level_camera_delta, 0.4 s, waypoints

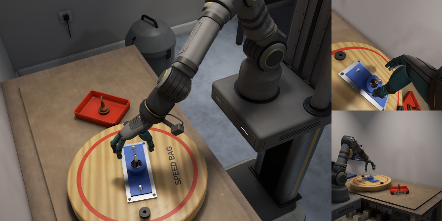R -95 730 594, 0 100 0, -98 0 -21, 68, tips 12 -1 104, 18 79 106, 3 79 105. Base. Camera 1752, -2 70 71, 100 2 0

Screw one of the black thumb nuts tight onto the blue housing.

R517494410500445500501t500500500i500500500m500500500 B500500500
